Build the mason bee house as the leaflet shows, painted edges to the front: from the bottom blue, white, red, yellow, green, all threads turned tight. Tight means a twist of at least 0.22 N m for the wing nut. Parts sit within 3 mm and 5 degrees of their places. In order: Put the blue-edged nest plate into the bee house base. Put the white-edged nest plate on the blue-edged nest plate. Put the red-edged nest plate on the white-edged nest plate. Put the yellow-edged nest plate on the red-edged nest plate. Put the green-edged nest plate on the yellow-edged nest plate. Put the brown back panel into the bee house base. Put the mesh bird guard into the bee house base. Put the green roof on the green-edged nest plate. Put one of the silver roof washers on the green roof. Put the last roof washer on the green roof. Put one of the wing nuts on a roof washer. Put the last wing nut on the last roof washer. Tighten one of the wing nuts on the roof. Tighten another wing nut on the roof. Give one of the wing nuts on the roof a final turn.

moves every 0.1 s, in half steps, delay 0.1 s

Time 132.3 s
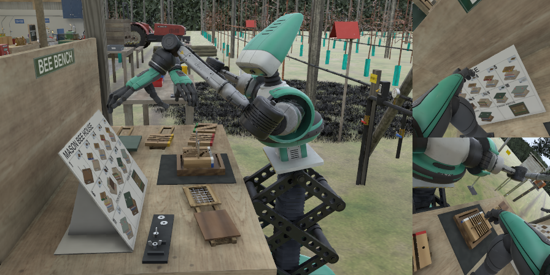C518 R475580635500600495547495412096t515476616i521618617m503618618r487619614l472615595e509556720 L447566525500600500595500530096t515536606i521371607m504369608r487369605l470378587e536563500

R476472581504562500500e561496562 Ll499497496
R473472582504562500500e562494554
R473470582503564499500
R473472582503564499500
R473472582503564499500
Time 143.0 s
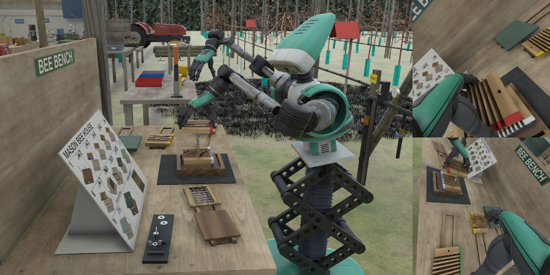C518 R496566695500600500439500420096t515476616i521618617m503618618r487619614l472615595e569557756 L490594589498600500600502506096t515513622i521391622m504391624r488391620l472399604e562569522

L501526509504492500500
L501528509503492497500
L501520507503494499500
Lt500490502i502508503m499507501r498506502
L502502501
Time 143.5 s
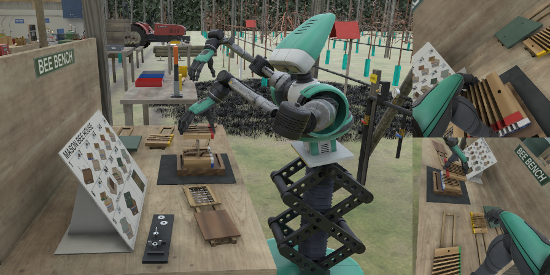C518 R496566695500600500439500420096t515476616i521618617m503618618r487619614l472615595e569557756 L490600591498600503599501512096t515513622i521391622m504391624r488391620l472399604e561571522

hold
hold
L500502500
L499504497503502499500
L499508497
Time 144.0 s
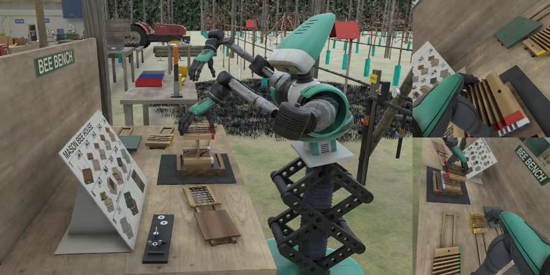C518 R496566695500600500439500420096t515476616i521618617m503618618r487619614l472615595e569557756 L490601591499600503599501512096t516513622i521391622m504392624r487391621l472399604e562571522

L501508498
L502510501t497490502m499507502r500506502
L502510501
L500508500
hold
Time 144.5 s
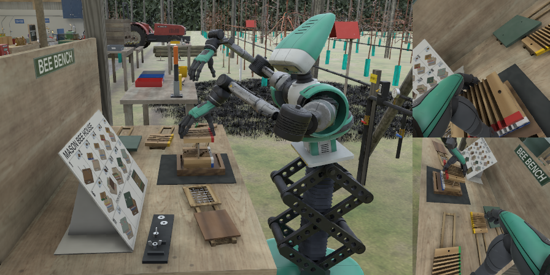C518 R496566695500600500439500420096t515476616i521618617m503618618r487619614l472615595e569557756 L490604591499600504599501511096t515514622i521392622m504392625r487392621l472399604e562572521

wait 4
L503498499
hold
hold
L502498501
hold
Lr500507502
L500500500499500502500
L499504502
L499506502501500503500e503496499
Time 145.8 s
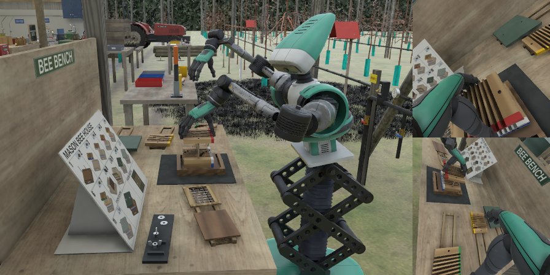C518 R496566695500600500439500420096t515476616i521618617m503618618r487619614l472615595e569557756 L490604590498600504599501511096t515514622i521392622m504392625r488392621l472399604e562573521

L502508501
L502508501
L500506500
hold
hold
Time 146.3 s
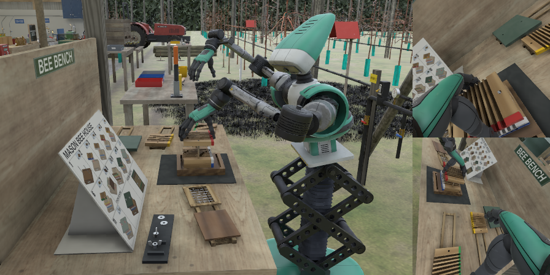C518 R496566695500600500439500420096t515476616i521618617m503618618r487619614l472615595e569558756 L490606591497600504599502511096t515514622i521392622m504392625r488392621l472399604e563573521

hold
L500514500
L500530500
L500536500498500499500t499488502i501507502m500506500r500507502
L500534500
L502532501
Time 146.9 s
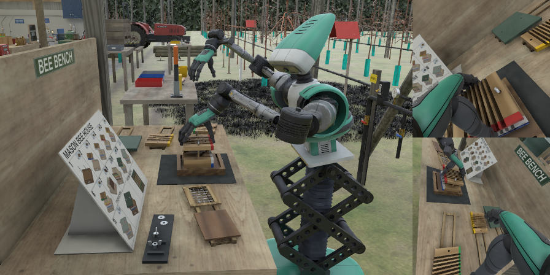C518 R496566695500600500439500420096t515476616i521618617m503618618r487619614l472615595e569558756 L489612591498600503599502511096t515513622i521392622m504392624r488392621l472399604e563575521

L503528499
L500522500
L500516500
L500508500
hold
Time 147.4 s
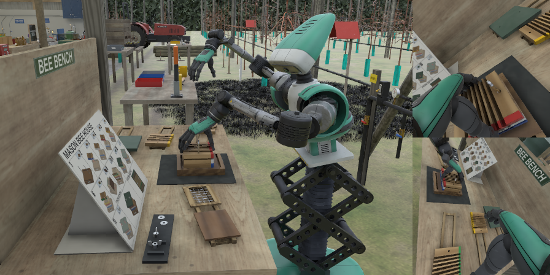C518 R496566695500600500439500420096t515476616i521618617m503618618r487619614l472615595e569558756 L490619590498600503599502511096t516512623i521391622m504391624r488391621l472399604e564577520

hold
Lt498492501i501506502m500506501r500507502
Lt499498501i500502501m500502501r500502501l500499500
Lt500501500i500499500m500499500r500499500
Li500498499m500498499r500498499
Lt500499500i500498498m500497498r500497498l500498499
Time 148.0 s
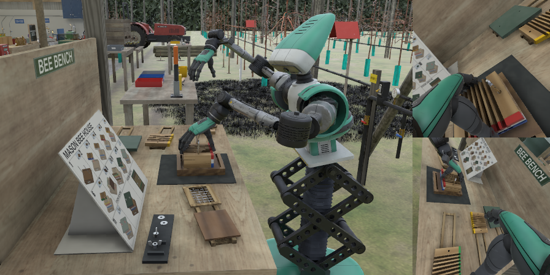C518 R496566695500600500439500420096t515476616i521618617m503618618r487619614l472615595e569558756 L490619591498600503599502511096t516515622i521390622m504390624r488390621l472398604e564577520

Lt500501500i500497498m500497498r500497498l500498499
L500500500t500504498i500494496m500494496r500495497l500494496
Lt500511494i500488492m500490493r500493495l500489492
Lt498510494i500491494r500493495
Lt496505496i500496497m500497498r500496497
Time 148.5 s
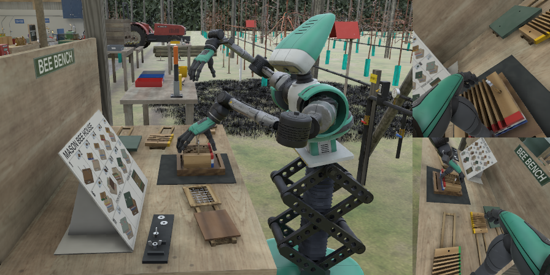C518 R496566695500600500439500420096t515476616i521618617m503618618r487619614l472615595e569558756 L490619591498600503599502511096t516524617i521379614m504380617r488382615l472388597e563577520

L502496501t499501498i500501501m500501501r500499499l499497497
L502480501t501499500i500503503m500502502
L500460500i500503503
L500440500e496474505
L500422500
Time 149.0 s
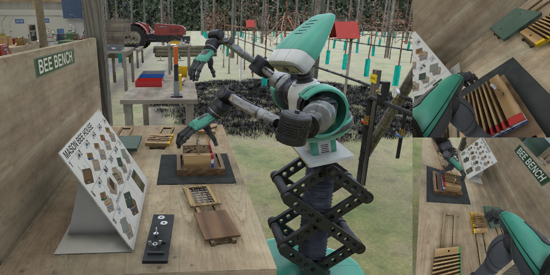C518 R496566695500600500439500420096t515476616i521618617m503618618r487619614l472615595e569558756 L490611591498600503599502511096t515525616i521382617m504381618r487381614l472387596e563574521

L502414501
L502420501
L501450498
L500482500
L500498500
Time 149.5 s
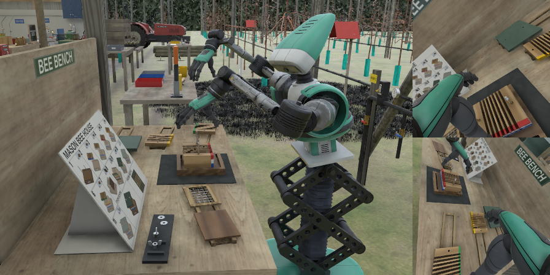C518 R496566695500600500439500420096t515476616i521618617m503618618r487619614l472615595e569558756 L490595591498600503599502511096t515525616i521382617m504381618r487381614l472387596e562569522

hold
hold
hold
R469530476500518500500 L515478465
R437562454500534500500 L528456427498502499500
R427576442499540502500 L533446410498504499500
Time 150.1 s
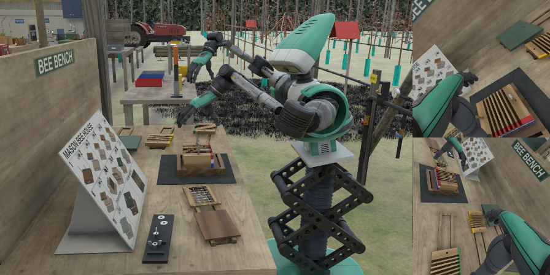C518 R489572690501600500430500428096t515476616i521618617m503618618r487619614l472615595e566557755 L493591583498600503599502511096t515525616i521382617m504381618r487381614l472387596e567569519

R427576442499542502500 L532446412499504497500e566494467
R426576443499542502500 L533446414499504497500
R425576445498542504500e450482458 L534448417498504499500
R423578444498542504500 L533448414496504498500
R424576443499542502500 L531448413
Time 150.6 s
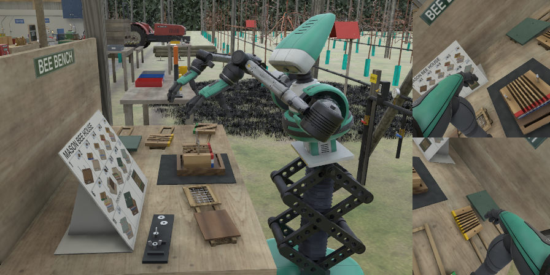C518 R470593675500600500408500460096t515476616i521618617m503618618r487619614l472615595e553554744 L502576560499600501600501507096t515525616i521382617m504381618r487381614l472387596e584569512

R424576443499542502500 L530452422498502499500
R425576445500542504500 L526458431498502499500
R429572447500540504500 L521466444498502499500
R436566452498538504500e446512415 L516474461498502499500
R449552462499530502500e458510424 L508486480
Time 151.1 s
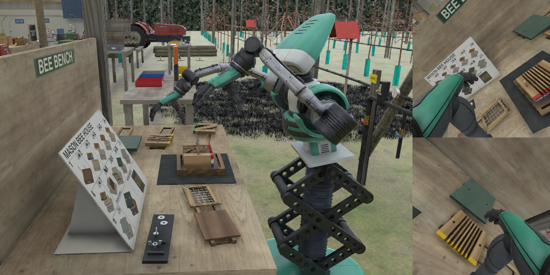C518 R450613661499600500400499496096t515476616i521618617m503618618r487619614l472615595e536555723 L508566543499600500600501505096t515525616i521382617m504381618r487381614l472387596e591570510

R462538471499522502500
R480518485
R495508496501504503500
L502498501
hold
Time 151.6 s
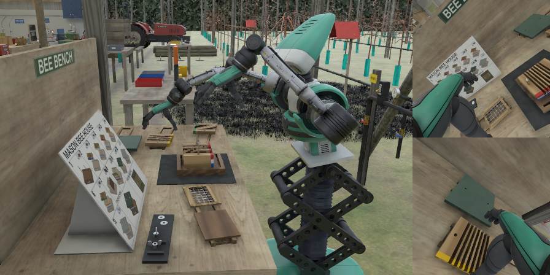C518 R445618657498600500400498506096t515476616i521618617m503618618r487619614l472615595e532557715 L508566542500600500600500505096t515525616i521382617m504381618r487381614l472387596e591570510

R500502500
R497522501500498500500
R495544502500496500500
R497552503
R499550502
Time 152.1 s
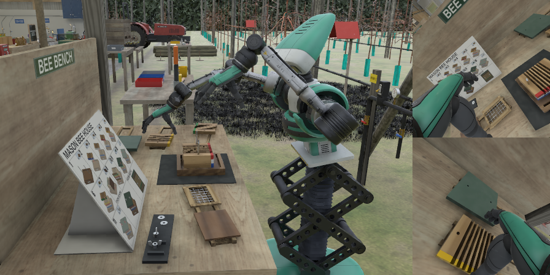C518 R445626657498600500400498504096t515476616i521618617m503618618r487619614l472615595e531561715 L508566542500600500600500505096t515525616i521382617m504381618r487381614l472387596e591570510

R500538500
R500526500e499506497
R500510500
hold
hold
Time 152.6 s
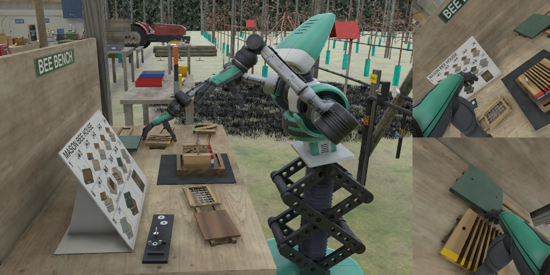C518 R445632657498600500400498504096t515476616i521618617m503618618r487619614l472615595e530563714 L508566542500600500600500505096t515525616i521382617m504381618r487381614l472387596e591570510

R500500500
Rt500501501i500498502m501497502r500496502l499497502
Rt500509505i500492505m501491505r500491506l499492506
Rt500512507i500488508m500487507r500488507l500489508
Ri500487507m500488505r500488505l500492505
Ri500492503m500489502r500489502l500496503
Rt500508502i500497501m500501499r501500500l499500500
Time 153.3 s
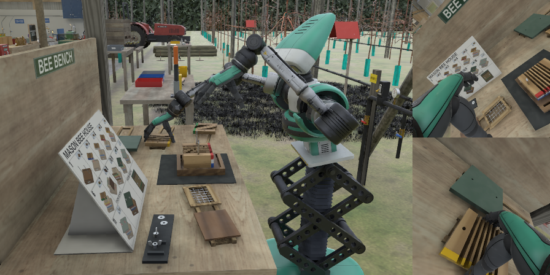C518 R444632657498600500400498504096t515482621i521609623m504607625r487607621l472602604e530563714 L508566542500600500600500505096t515525616i521382617m504381618r487381614l472387596e591570510

Rt499517504i500496501m500502499r500499500l500501499
Rt499523505i500495501m500501500
Rt499518504i500492502m500497501r500496501
Rt499515503m500495501r500499500
hold
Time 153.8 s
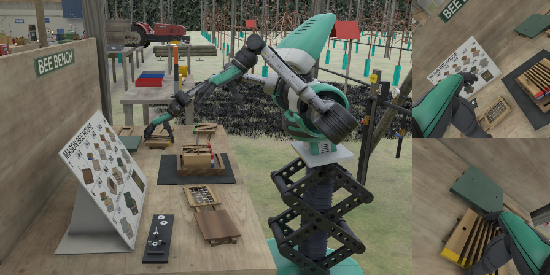C518 R445632657498600500400498504096t515487622i521609622m504609624r487609620l473600605e530563714 L508566542500600500600500505096t515525616i521382617m504381618r487381614l472387596e591570510

hold
R500482500
R501460498
R506434490
R515416478500498500500e512460498
R530416454500496500500t498512502i500490503m500494501r501497501
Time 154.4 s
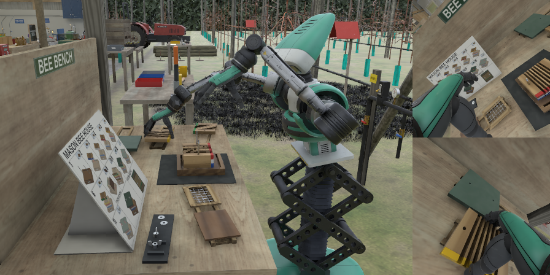C518 R445622656498600500400498504096t515488623i521610621m504609624r487610620l473600605e532558715 L508566542500600500600500505096t515525616i521382617m504381618r487381614l472387596e591570510

R544426431500496500500
R551434419500496500500
R551438417500496500500e505462461
R552444416500496500500e505466457
R556450413500496500500m501494501r500496501e505470452
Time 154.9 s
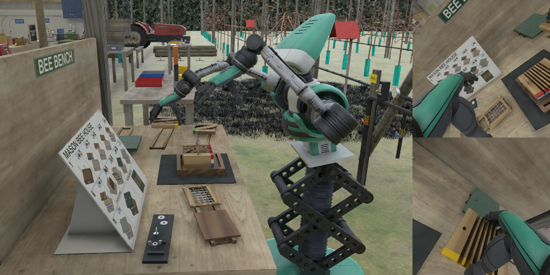C518 R457603637497600500400497501096t515488623i521610621m504609624r488610620l473600605e533548706 L508565542500600500600500505096t515525616i521382617m504381618r487381614l472387596e591570510

R556458411501496498500e505474446
R557460409500496500500e507476442
R560468408500496500500e506482438
R558472407500496500500e509484437
R559480405498496499500e511486431
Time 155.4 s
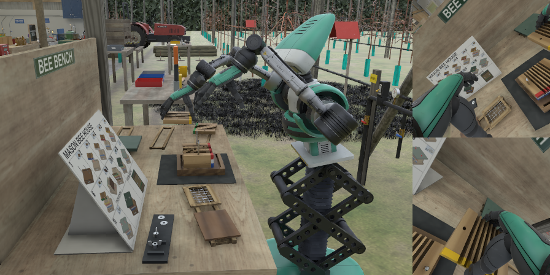C518 R473593612497600500400497497096t515488623i521610622m505609624r488609620l473600605e535542690 L508566542500600500600500505096t515525616i521382617m504381618r487381614l472387596e591570510

R561490406498494499500e509496430 L502500501
R558500412e500520433
R551506419500496500500e491540438
R536516439t498511502r500495502e489544452
R524522462e490536466
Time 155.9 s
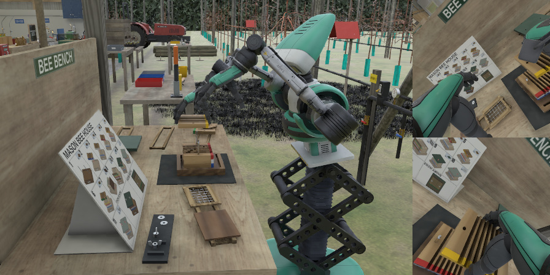C518 R488592588498600499400498493096t515488623i521610622m505609624r488609620l473600605e535548673 L508566542500600500600500505096t515525616i521382617m504381618r487381614l472387596e591570510

R513516484
R504504495
Rt498511502r500494502
hold
R500500500
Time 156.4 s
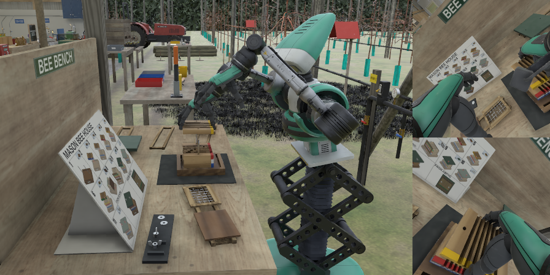C518 R490595585498600499400498493096t515488623i521610622m505609624r488609620l473600604e534550671 L508566542500600500600500505096t515525616i521382617m504381618r487381614l472387596e591570510

R502510501503498499500
R501522503e492518499
R501524503503498499500e490526504
R501520503e491520501
Rm500494501r500493502e495512502
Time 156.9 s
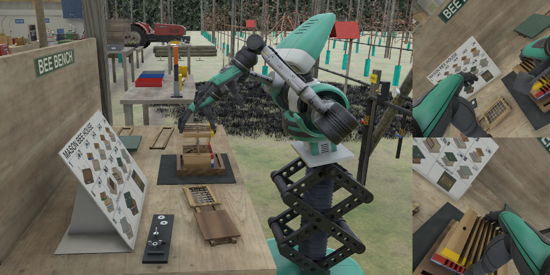C518 R490599585499600501400499492096t515488623i521610622m505609624r487609621l473600604e532555671 L508566542500600500600500505096t515525616i521382617m504381618r487381614l472387596e591570510

hold
R502500501
hold
hold
R500504500502500501500
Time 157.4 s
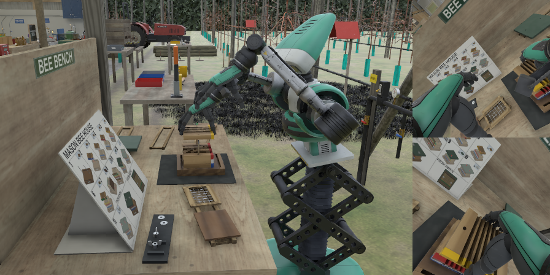C518 R490600585499600501400499492096t515487622i521609622m504609624r487609621l473601604e532555671 L508566542500600500600500505096t515525616i521382617m504381618r487381614l472387596e591570510

R500508500
R501510498
R503510499
R502510501
R500508500
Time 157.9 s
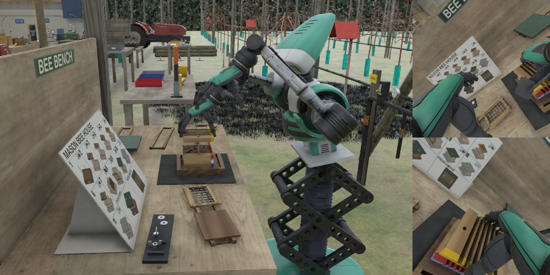C518 R490603585498600502400498492096t515487622i521609622m504609624r487609621l473601604e532556671 L508566542500600500600500505096t515525616i521382617m504381618r487381614l472387596e591570510

R500504500
hold
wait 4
R501496503
hold
hold
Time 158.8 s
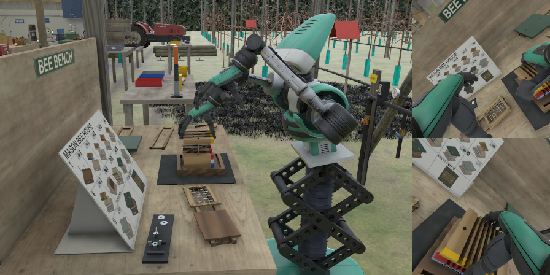C518 R490603585498600502400498492096t515487622i521609622m504609624r487609621l472601604e532556671 L508566542500600500600500505096t515525616i521382617m504381618r487381614l472387596e591570510

hold
R501502498501502498500
R501504498
R501506498
R500508500
R502508501
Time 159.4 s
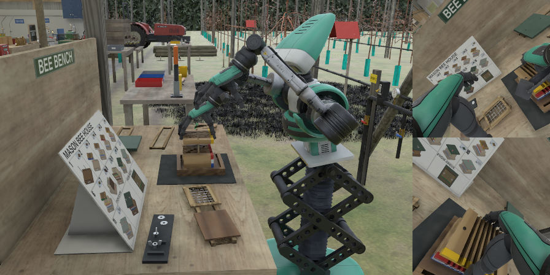C518 R490605585499600502400499493096t515487622i521609622m504609624r487609621l472602604e532557670 L508566542500600500600500505096t515525616i521382617m504381618r487381614l472387596e591570510

R502508501
R500506500e496512498
hold
hold
hold
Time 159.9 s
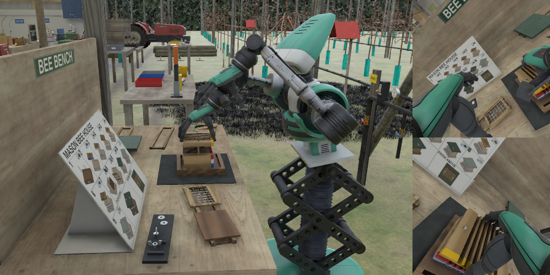C518 R490606585499600502400499493096t515487622i521609622m504609624r487609621l472602604e531559670 L508566542500600500600500505096t515525616i521382617m504381618r487381614l472387596e591570510

R501512503
R501526503e493522506
R499530502499498502500e490530502
R500526500e493526501
R500522500
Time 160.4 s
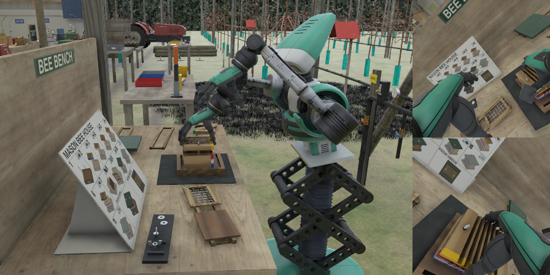C518 R490612585498600502400499492096t515487622i521609622m504609624r487609621l472602604e530564671 L508566542500600500600500505096t515525616i521382617m504381618r487381614l472387596e591570510

R502514501
R501508503
hold
R500498500
hold
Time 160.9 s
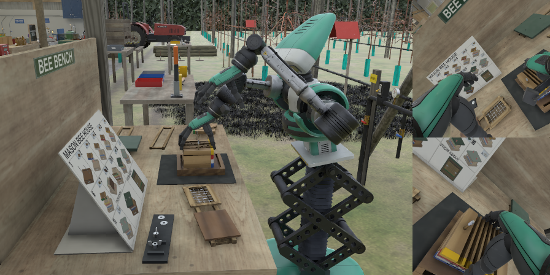C518 R490614585498600502400498492096t515487622i521609622m504609624r487609621l472602604e529565671 L508566542500600500600500505096t515525616i521382617m504381618r487381614l472387596e591570510

Rt499508502i500492503m500495501r500495502
Rt500503501i500497501m500498500r500498501l500501500
Rt500499500i500501500m500501500r500501500
Ri500502499m500502499r500502499
Rt500500501i500503498m500503498r500503498l500502499
Rt500499500i500503498m500503498r500503498l500502499
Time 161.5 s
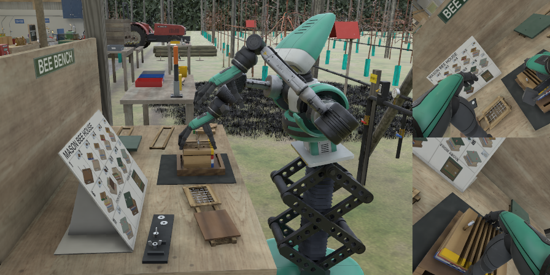C518 R490614585498600502400498492096t515484622i521611621m504610623r487610620l472602603e529565671 L508566542500600500600500505096t515525616i521382617m504381618r487381614l472387596e591570510

Rt500496498i500506496m500506496r500506496l500506496
Rt500489494i500511492m500510493r500507495l500511492
Rt501490494m500508495r500507495
Rt500495496i500505497m500503498r500503498
Ri500499501m500499501l499503497
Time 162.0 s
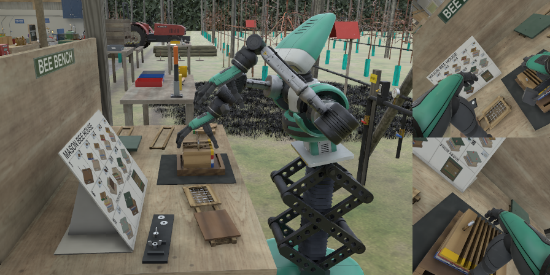C518 R490614585498600502400498492096t516475616i521622613m504620617r487619614l472614596e529565671 L508566542500600500600500505096t515525616i521382617m504381618r487381614l472387596e591570510

Ri500497503
Ri500496503l500501499
hold
R500498500t500501500
R500484500
